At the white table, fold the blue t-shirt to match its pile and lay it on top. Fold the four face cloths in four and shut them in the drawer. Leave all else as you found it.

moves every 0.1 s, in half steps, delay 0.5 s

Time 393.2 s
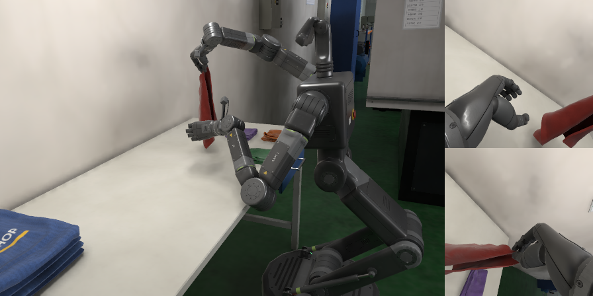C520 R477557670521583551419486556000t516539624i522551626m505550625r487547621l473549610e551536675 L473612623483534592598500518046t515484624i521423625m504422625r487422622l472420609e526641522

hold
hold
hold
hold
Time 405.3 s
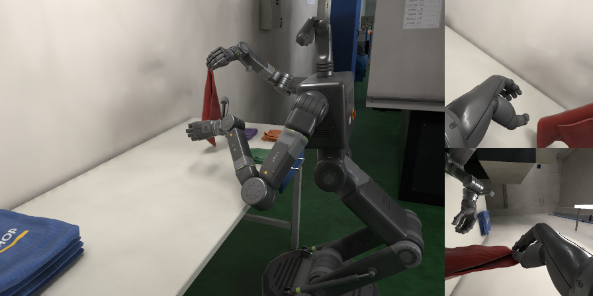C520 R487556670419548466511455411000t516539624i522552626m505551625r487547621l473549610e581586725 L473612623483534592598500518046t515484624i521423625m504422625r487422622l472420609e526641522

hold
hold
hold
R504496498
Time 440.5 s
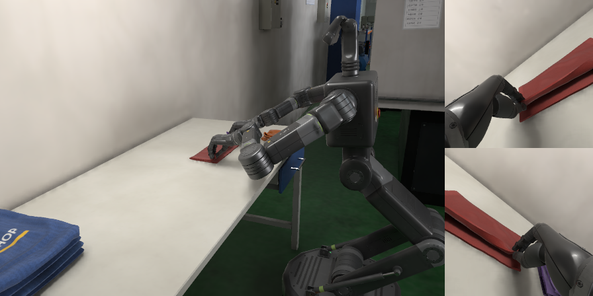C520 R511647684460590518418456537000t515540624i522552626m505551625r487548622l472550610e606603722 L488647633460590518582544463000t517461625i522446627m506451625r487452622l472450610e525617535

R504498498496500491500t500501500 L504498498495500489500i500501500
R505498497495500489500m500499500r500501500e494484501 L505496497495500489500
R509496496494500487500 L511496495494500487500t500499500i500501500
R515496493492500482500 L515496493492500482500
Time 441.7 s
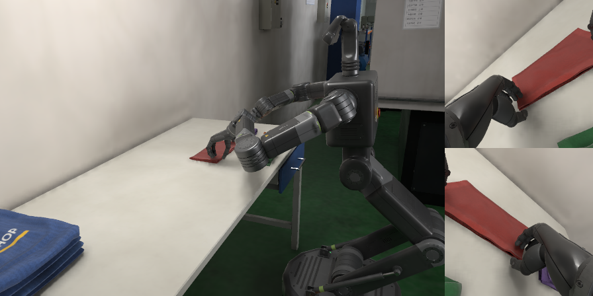C520 R517646681491599504410490541029t515525624i521569625m504569625r488569621l473571609e603596723 L494646630492600504590509458029t515475624i521431625m504431625r487432622l472429609e521611539

R502470499 L502470499
R502474499e496482502 L504478498
R502480499 L502482499e495486503
R502490499 L502488499
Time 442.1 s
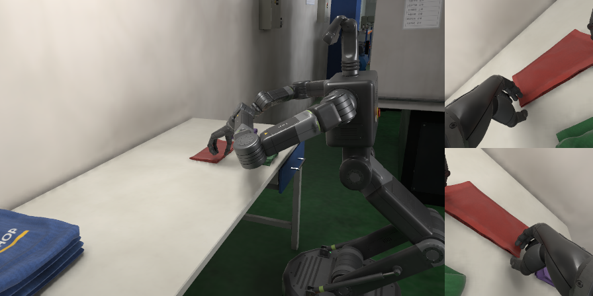C520 R518642680495600502409494542029t515525624i521569625m504569625r488569621l473571609e602594723 L495642630495600502591505458029t515475624i521431625m504431625r487432622l472429609e520609540

hold
hold
hold
R502496499
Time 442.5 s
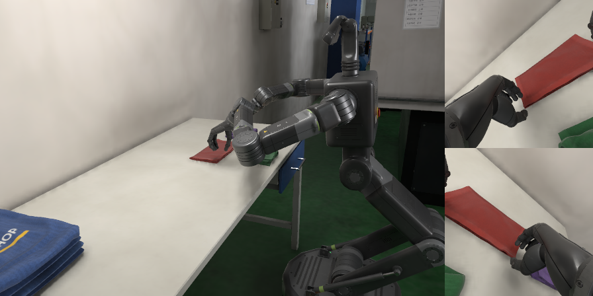C520 R518637680495600502409494542029t515525624i521569625m504569625r488569621l473571609e602591723 L495637630496600502591505458029t515475624i521431625m504431625r487432622l472429609e519607540

R502494499e498504501 L502496499e495504504
Re495508503 Le492508506
Re494514505 L502496499e488514508
Re492518506 L500494500e486518509
R502494499e490522507 Le485524509
Re488524508 Le481526511
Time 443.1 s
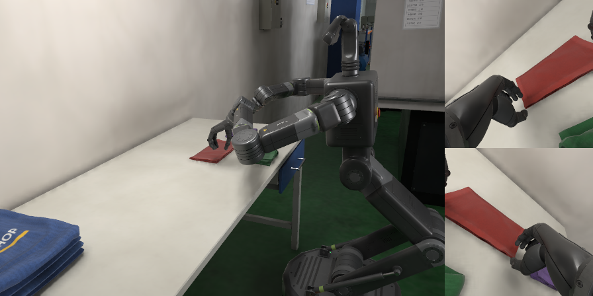C520 R519636680495600502409494542029t515525624i521569625m504569625r488569621l473571609e602590724 L495636630496600502591505458029t515475624i521431625m504431625r487432622l472429609e519606540

Re486526509 Le480528514
Re485528509 Le478528515
Re482528508 Le476528515
Re482530508 Le475530518
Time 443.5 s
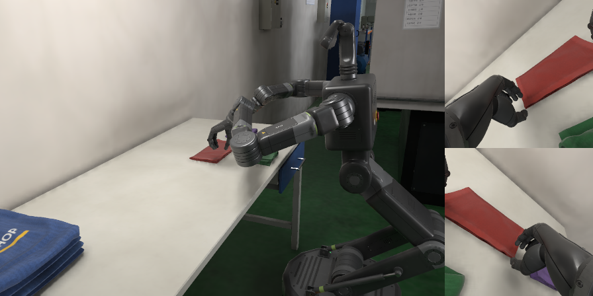C520 R518636680495600502409494542029t515525624i521569625m504569625r488569621l473571609e601592724 L495636630496600502591505458029t515475624i521431625m504431625r487432622l472429609e517609541

R502498499e482530508 Le477530517
R502498499e483526506 L502498499e479526516
Re483524506 Le481524516
R501498497e486520504 Le484518514
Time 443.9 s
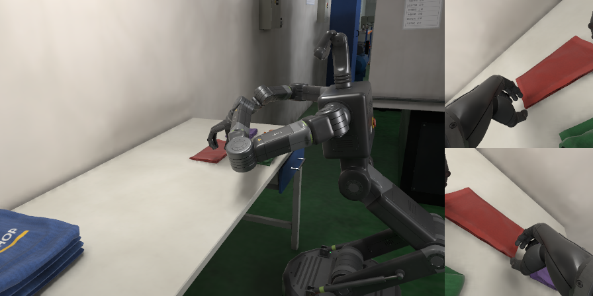C520 R518636680495600502409494542029t515525624i521569625m504569625r488569621l473571609e598597726 L495636630495600502591505458029t515475624i521431625m504431625r487432622l472429609e513614543

Re490516502 L502498499
R502500499 L502500499
hold
R502500499
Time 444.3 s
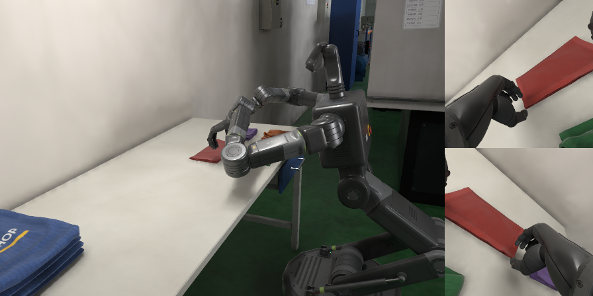C520 R518636680495600502409494542029t515525624i521569625m504569625r488569621l473571609e595603728 L495636630496600502591505458029t515475624i521431625m504431625r487432622l472429609e508620547

R502500499499500498500
hold
hold
R504496505t500495500i500505500m500505500r500505500l500505500 L499494507499508498500t500501500i500499500r500499500l500499500
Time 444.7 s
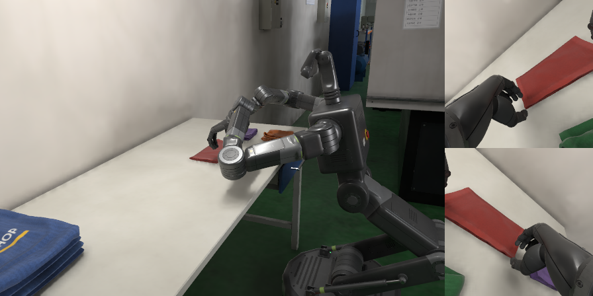C520 R518636680495600502409494542029t515525624i521569625m504569625r488569621l473571609e593606729 L495636630495600502591505458029t515475624i521431625m504431625r487432622l472429609e506623548

R510490513501500502500t500492500i500508500m500508500r500509500l500508500 L495490518499516498500
R515484522502500504500 L493488532499526498500r500499500
R520482528502500504500r500504500 L491488542497534499500
R521480532502500504500 L491486546497538499500
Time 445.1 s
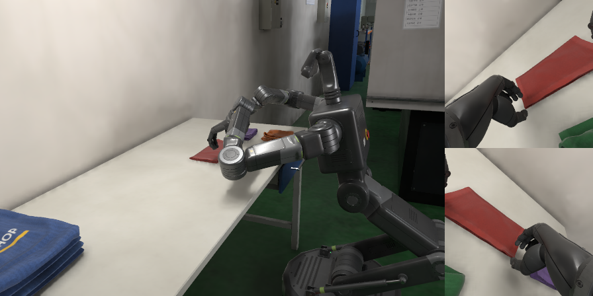C520 R519636680495600502409495542029t515525624i521569625m504569625r488569621l473571609e593606729 L495636630495600502591505458029t515475624i521431625m504431625r487432622l472429609e506623548

R524478533502500504500 L492488545499538498500
R523480531502500504500 L495490546498538496500
R523480531502500504500 L497492546499538498500
R523480531502500504500 L499492549499538498500
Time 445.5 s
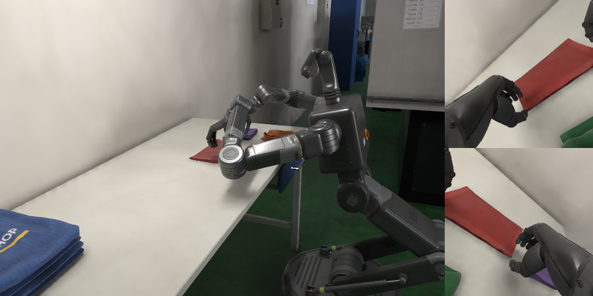C520 R520634683494600502409494542042t515519624i521575625m504576625r487576621l472578609e596606730 L494635633497600502586504449030t515476624i521431625m504431625r487431622l472428609e506622550

R523482531503500503500 L500494548500538500500
R523482531503500503500 L504494547500538500500
R523482531503500505500 L506498546500538500500
R524482528503500505500 L508498547500538500500
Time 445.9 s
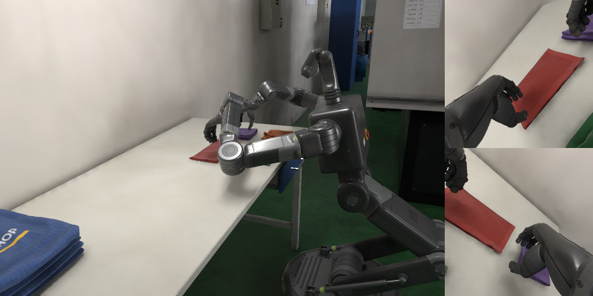C520 R524631690492600503409491541044t515518624i521577625m504577625r487577621l472579609e603605734 L492633643499600500569501428030t515476624i521431625m504431625r487430622l472428609e505621555

R524482528502500504500 L511498548502536499500
R523482527502500504500 L513500547502536499500
R523484527503500505500 L514502549500538500500
R523486525503500505500 L515504551501538502500
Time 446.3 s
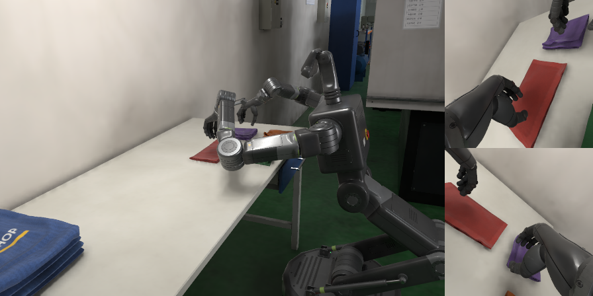C520 R529627697489599505410488541044t515518624i521577625m504577625r487577621l472579609e614605737 L492632654500600499544499410030t515476624i521431625m504431625r487430622l472428609e506619564

R523484527503500505500 L515504552503538501500
R525484526502500504500 L518508553502538499500
R526484528503500505500 L518508553500538500500
R529486529503500507500 L520512552500538500500
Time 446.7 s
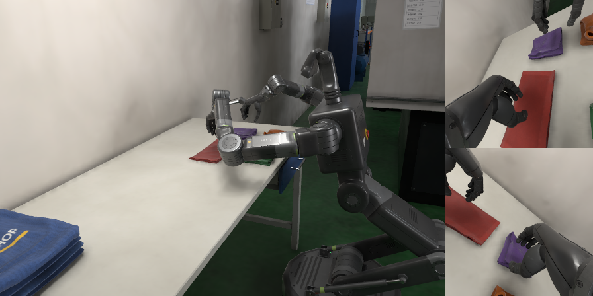C520 R533624703486599506410485541044t515518624i521577625m504577625r487577621l472579609e620605738 L494632664501600499522499402030t515476624i521431625m504431625r487430622l472428609e506619571

R530486532503500507500 L521516550500538500500
R534484535504500509500 L522530547500536500500e527490558
R534482535505500511500e567498493 L519544542501532502500e522488547
R528488527504500509500 L513548527503524501500e515494528
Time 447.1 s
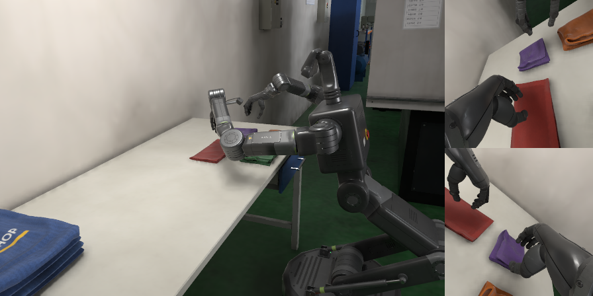C520 R538621710482598508411480541044t515518624i521577625m504577625r487577621l472579609e631605739 L498634676501600499491499400030t515476624i521431625m504431625r487430622l472428609e510617586

R519488518503500507500 L509540514503514501500e508496518
R510496507 L503524503500506500500
R503498501 L502510499500502500500
hold
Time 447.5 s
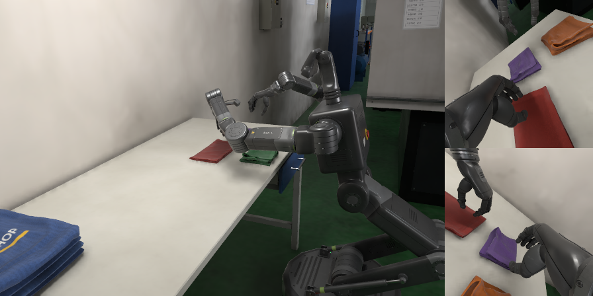C520 R544618716477597510412475540044t515518624i521577625m504577625r487577621l472579609e641605739 L501638686501600499468499405030t515476624i521431625m504431625r487430622l472428609e515615596

hold
hold
hold
L500498496
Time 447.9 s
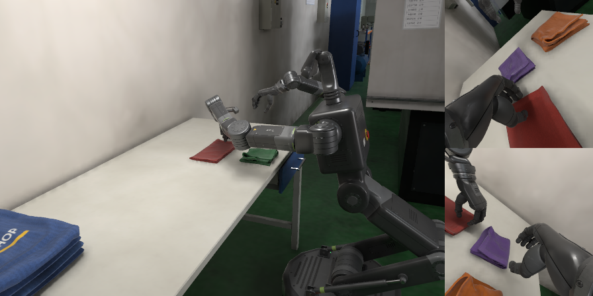C520 R548617721472595513413469539044t515518624i521577625m504577625r487577621l472579609e650605738 L503646690500600499457499410030t515476624i521431625m504431625r487430622l472428609e517614600

R500496496
hold
hold
hold
L502504499500498500500
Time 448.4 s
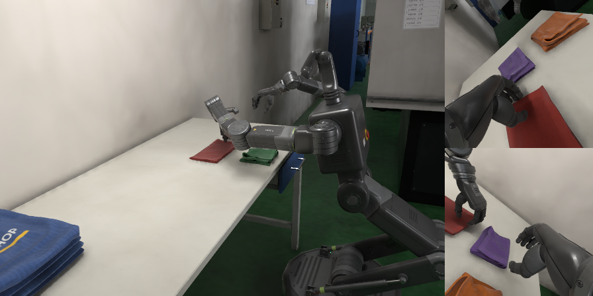C520 R548617721472595513413469540044t515518624i521577625m504577625r487577621l472579609e650605738 L503646690500600499457499410030t515476624i521431625m504431625r487430622l472428609e517614600

L501518502502494499500
L501524502502494499500
L500516500
L502506499501498502500m500499500
hold
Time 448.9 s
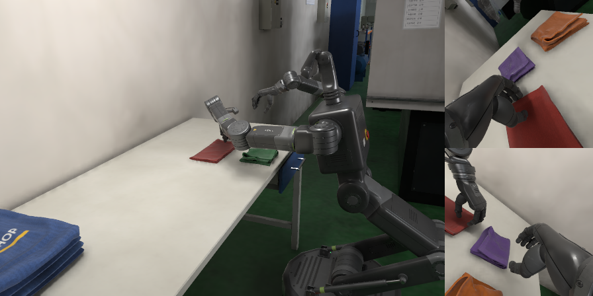C520 R548617721472595512413469540044t515518624i521577625m504577625r487577621l472579609e650605738 L503646690500600499457499410030t515476624i521431625m504431625r487430622l472428609e517614600

Lm500499501
Lt500499500
Lm500499501
Lm500498501
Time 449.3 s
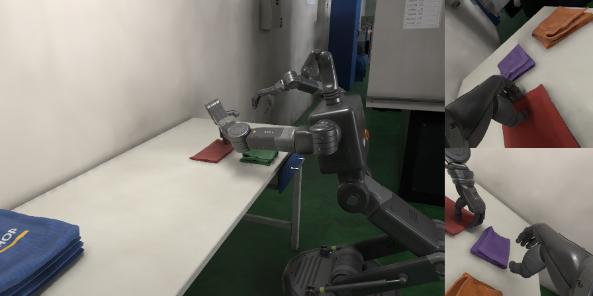C520 R548617721472595513413469540044t515518624i521577625m504577625r487577621l472579609e650605738 L503650691500600500460500408030t515476624i521431625m504431625r487430622l472428609e517617599

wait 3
Lm500497501
Lt500498500
hold
hold
L500502496t500495500i500504500m500504500r500506500l500505500
L499502494
L498504492t500495500i500505500m500505500r500506500l500505500
L498504490t500495500i500505500m500504500r500506500l500505500
L498502490i500505500m500504500r500506500l500505500
L498504490t500495500i500505500m500504500r500506500l500505500
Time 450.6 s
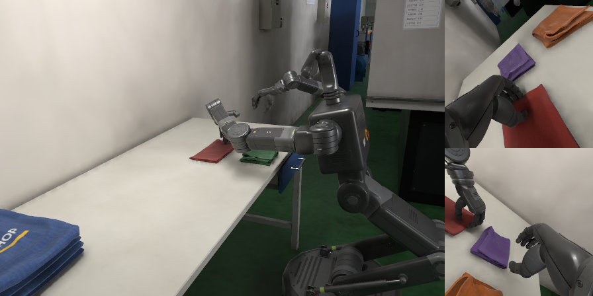C520 R548617721472595513413469540044t515518624i521577625m504577625r487577621l472579609e650605738 L503650691500600500460500408030t515476624i521431625m504431625r487430622l472428609e517617599

L498504490t500495500i500505500m500504500r500506500l500504500
L498504490t500495500i500506500m500504501r500506500l500504500
R501498497 L497504488t500495500i500506500m500504501r500506499l501504500
L497504488t500494500i500507500m500505500r500507499l501504500
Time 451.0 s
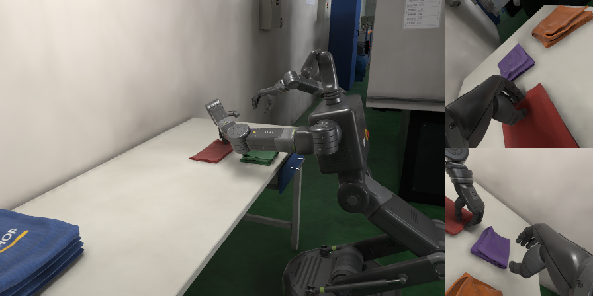C520 R548617721472595513413469540044t515518624i521577625m504577625r487577621l472579609e650605738 L502650690500600500460500408018t515470625i521437626m504437625r487440622l472436609e516617598

L497504488t500494499i500508499m500506499r500506500l500504500
L498504490t501493499i500509498m500506499l500504500
L498506490t501497499i500505498m500507499r501503500l500504500
Lt501496499i499505499m500502499r501501499l500505500
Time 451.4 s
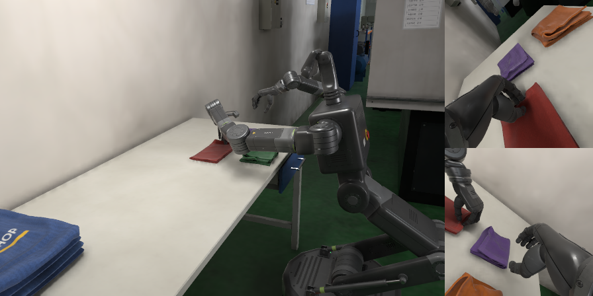C520 R548617721472595513413469540044t515518624i521577625m504577625r487577621l472579609e650605738 L502650689500600500460500408009t515465625i521441626m504442626r487447622l472442609e515618596

L497504495t502480493i498513496m500506497r500501499l500505500
L497504495t504465484i498521491m501509494
Lt506455475i498526487m501513493r500501500
hold
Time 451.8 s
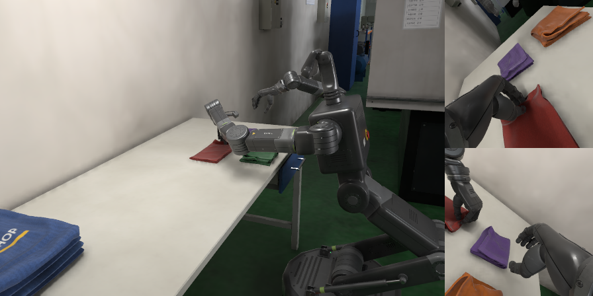C520 R548617721472595512413469540044t515518624i521577625m504577625r487577621l472579609e650605738 L502650688500600501460500408005t515465626i522445627m504445626r487452622l472447609e515618595

hold
hold
hold
L499490494
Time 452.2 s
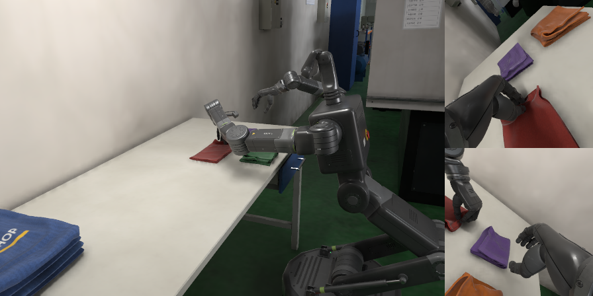C520 R548617721472595513413469540044t515518624i521577625m504577625r487577621l472579609e650605738 L501650687500600500460500408003t514464625i520447626m504445626r487452622l472451609e515618595

L498480490
L493464481
L490452474502502499500
L487448467505502497500
L484452461507500497500
L482458457509500496500
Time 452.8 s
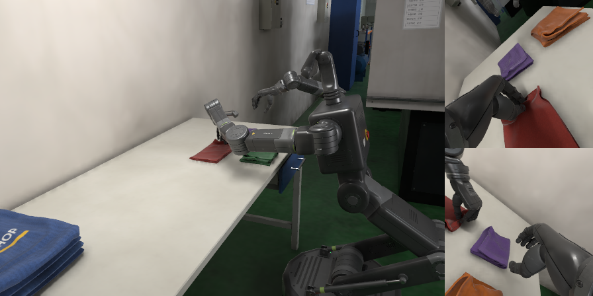C520 R548617721472595512413469540044t515518624i521577625m504577625r487577621l472579609e650605738 L501649687500600500460500408002t514462625i521446627m503445626r487453622l472451609e514618595

L482462456511500495500
L479464455510500493500
L478464453511500495500
L480464452511500495500
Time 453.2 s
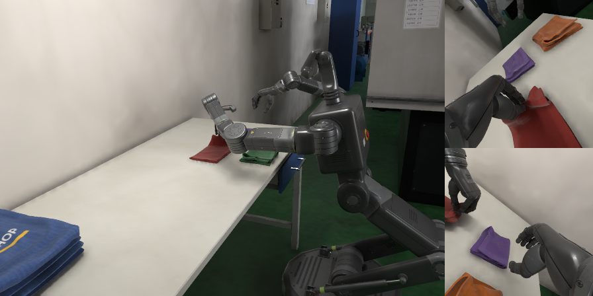C520 R548617721472595513413469540044t515518624i521577625m504577625r487577621l472579609e650605738 L499640682501600502460502409002t515462625i521446627m503445626r487453622l472451609e512615592

L479468450509500496500e489498457
L479476450509500496500
L476484447511500495500
L475498446516500492500
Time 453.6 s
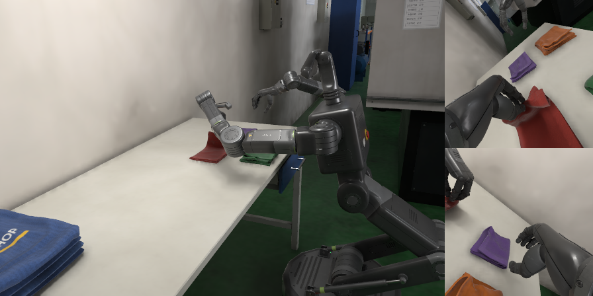C520 R548617721472595512413469540044t515518624i521577625m504577625r487577621l472579609e650605738 L495632674505599509460510409002t515462625i521445627m503445626r487453622l472451609e509615583

L477512445520500491500
L477524447520500491500
L478530448520500491500
L478532453522500490500
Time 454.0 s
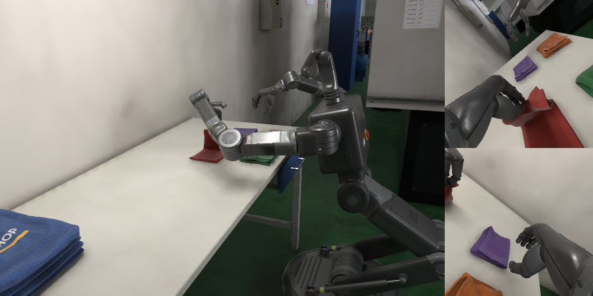C520 R548617721472595512413469540044t515518624i521577625m504577625r487577621l472579609e650605738 L489627663508598518461519410002t515462624i521445627m503445626r487453622l472451609e506616572

L478534453522500490500
L481538454520500491500
L482540457518500492500
L483542459515500493500e512532470
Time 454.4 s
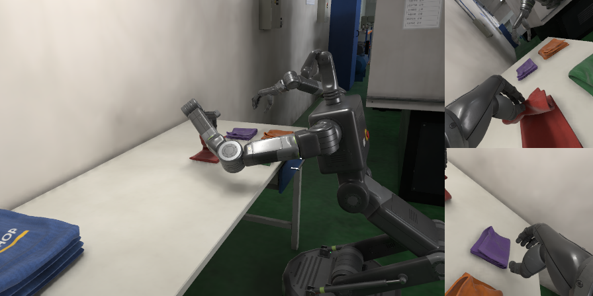C520 R548617721472595512413469540044t515518624i521577625m504577625r487577621l472579609e650605738 L485631653514594531462534414002t515461624i521445627m503445626r487453622l472451609e506626561

L485540463509500496500t506460477
L487534468
L492524477
L497524484
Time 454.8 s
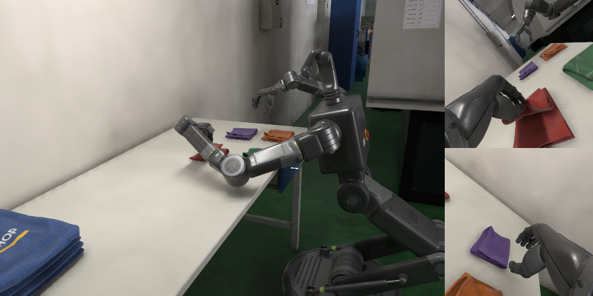C520 R548617721472595512413469540044t515518624i521577625m504577625r487577621l472579609e650605738 L481637645519588543465547419001t515461624i521444627m503444626r487453622l472451609e508633555

L499498494500500500500 B500500500
hold
L500498496
hold
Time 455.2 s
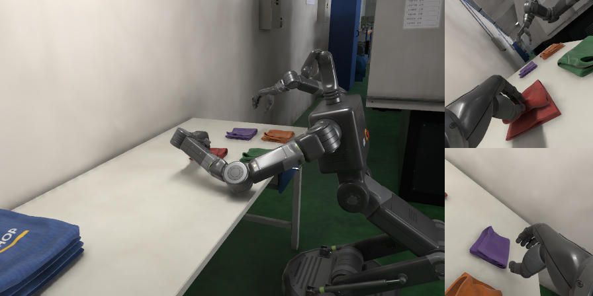C520 R548617721472595512414469540044t515518624i521577625m504577625r487577621l472579609e650605737 L478643640521585548465553422001t515460624i521444627m503444626r487453622l472451609e510638549

hold
L501498497
Le496490495
Le495484489
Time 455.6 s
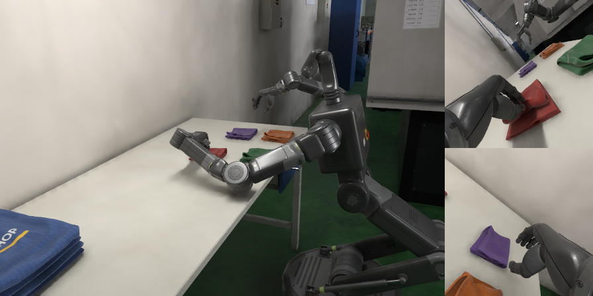C520 R548617721472595512414469540044t515518624i521577625m504577625r487577621l472579609e650605738 L478643639520585548465552422001t515460624i521444627m503444626r487453622l472451609e510638549

R502496499 Le494480487
L502496499
hold
hold
hold
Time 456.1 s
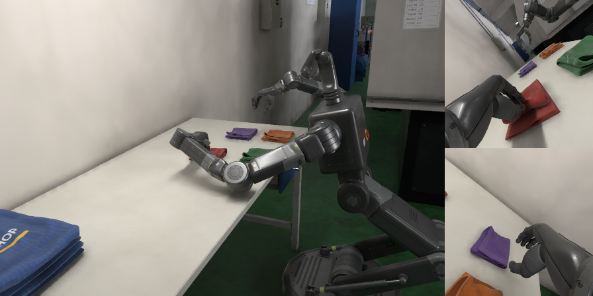C520 R548617721472595513413469540044t515518624i521577625m504577625r487577621l472579609e650605738 L478644639521585548466552422001t515460624i521444627m503444626r487453622l472451609e510638549

L501498497
Le497488493
Le493472486
Le491464480
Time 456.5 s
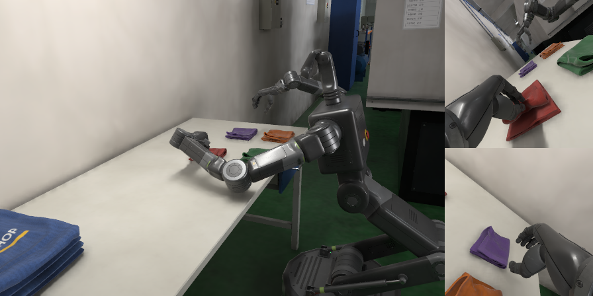C520 R548617721472595513414469540044t515518624i521577625m504577625r487577621l472579609e650605738 L477643639520585548466552422001t515460624i521444627m503444626r487453622l472451609e509635547

Le492462482
Le491462485
L502496499e492460488
Le493462490
Le494462492
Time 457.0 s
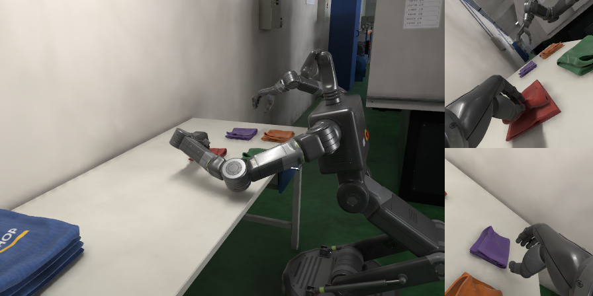C520 R548616721472595513414469540044t515518624i521577625m504577625r487577621l472579609e650605738 L478643639521585548465552422001t515460624i521444627m503444626r487453622l472451609e508631544

Le496470495
hold
hold
L501500497
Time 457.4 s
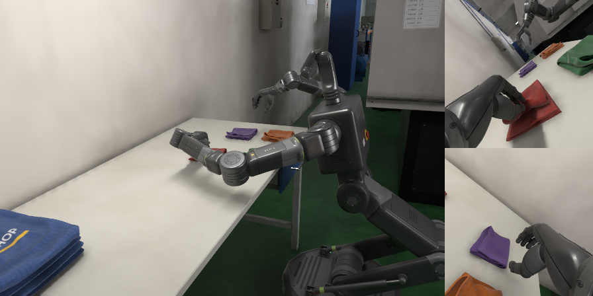C520 R548617721472595513414469540044t515518624i521577625m504577625r487577621l472579609e650605738 L477643639521585548466552422001t515460624i521444627m503444626r487453622l472451609e507625542

L500502496496500502500
L501504493495500503500
L501504493493500503500
L501506493492500502500
